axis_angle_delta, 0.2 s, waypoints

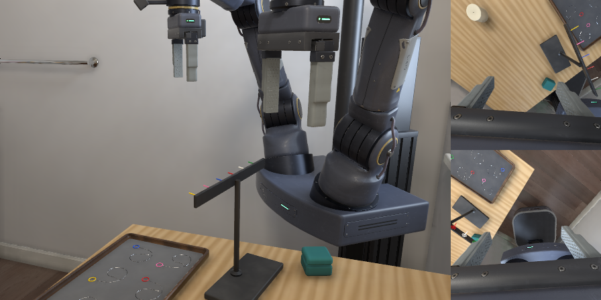R 440 63 1137, 0 0 -100, 0 -100 0, 110. L 403 471 1116, 0 0 -100, 5 -100 0, 98. Camera 653 913 1191, -33 -91 -25, -94 34 1

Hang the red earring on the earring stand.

right position: 0.1 -0.5 -0.1; rotation: 0.73 -0.59 -0.34 0.1
left position: 3.3 -3.6 0.0; rotation: -0.01 0.01 1.00 5.5; gripper: 9.3
